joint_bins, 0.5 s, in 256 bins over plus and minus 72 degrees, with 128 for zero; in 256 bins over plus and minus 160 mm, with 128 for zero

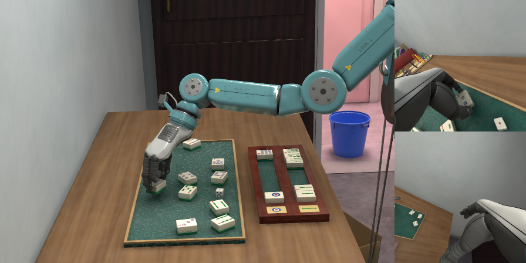R joints 124 -2 -59 66 68 -114 61, 470 24 1391, 0 0 -100, 100 0 0, 96, tips 15 -12 123, 21 106 124, 4 106 125. L joints 41 19 -7 59 -15 -76 84, 593 463 850, 21 -3 -98, -16 -99 0, 22, tips 15 -20 124, 16 -70 125, 6 -43 72. Torso joints 358. Base. Camera 33 1584 1424, 35 -87 -35, -93 -36 -5

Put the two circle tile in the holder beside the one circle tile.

128 128 128 128 128 128 128 255 128 128 128 128 128 128 128 128 128 76 149 139 202 162 124 96 18 128 125 127 128 130 128 128 128 124 128 128 128 128
